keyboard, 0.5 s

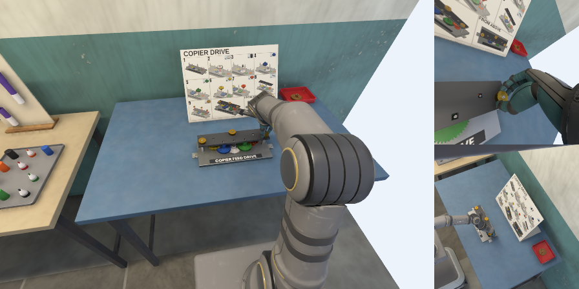R 181 499 533, -1 100 1, 64 0 77, 19, tips 12 23 104, 21 53 105, 5 55 106. Base. Head -9 47. Camera 573, 0 73 69, 100 0 0

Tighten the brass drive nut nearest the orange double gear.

> a1 s1 e27 x15
